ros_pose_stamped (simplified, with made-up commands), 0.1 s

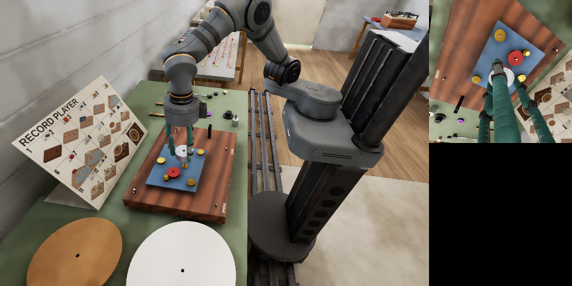R 506 210 145, 0 0 -100, 33 95 0, 56. Base. Camera 370 729 651, 5 -75 -66, -99 -12 6
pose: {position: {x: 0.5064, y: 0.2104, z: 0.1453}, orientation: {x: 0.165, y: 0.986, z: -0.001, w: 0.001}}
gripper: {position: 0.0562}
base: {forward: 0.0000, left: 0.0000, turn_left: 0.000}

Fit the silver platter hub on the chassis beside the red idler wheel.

pose: {position: {x: 0.5054, y: 0.2106, z: 0.1404}, orientation: {x: 0.165, y: 0.986, z: -0.001, w: 0.001}}
gripper: {position: 0.0473}
